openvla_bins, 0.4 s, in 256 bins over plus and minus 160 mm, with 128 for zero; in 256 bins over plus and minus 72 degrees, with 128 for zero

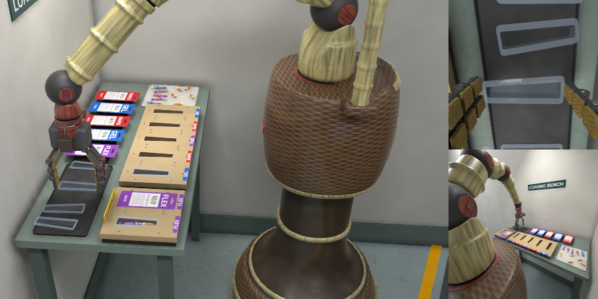R -380 89 1361, -3 84 55, -100 -5 2, 103. Camera 871, 3 -84 -54

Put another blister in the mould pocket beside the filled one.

176 77 144 128 128 128 195
